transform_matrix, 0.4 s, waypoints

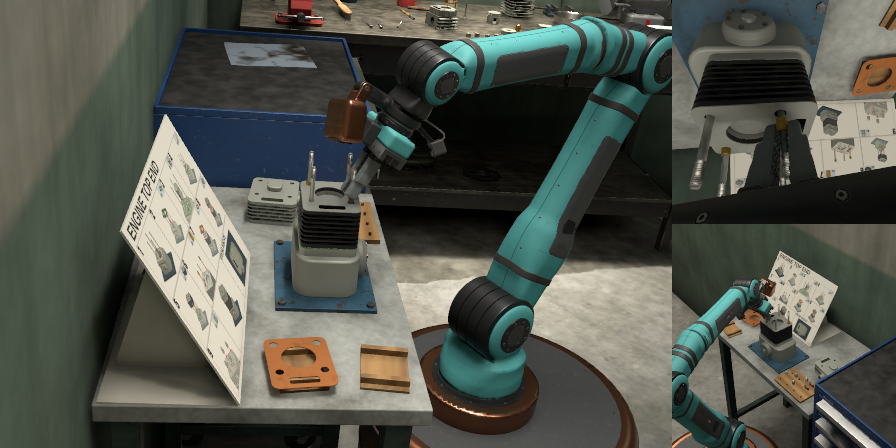R 411 135 190, 49 9 -87, -18 98 0, 10. Camera 665 1305 728, -17 -88 -45, -98 15 9
matrix: -0.851 -0.178 0.494 0.411 -0.154 0.984 0.089 0.135 -0.502 0.000 -0.865 0.190; gripper: 0.010

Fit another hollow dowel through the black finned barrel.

matrix: -0.801 -0.384 0.459 0.412 -0.331 0.923 0.195 0.136 -0.499 0.004 -0.867 0.179; gripper: 0.000
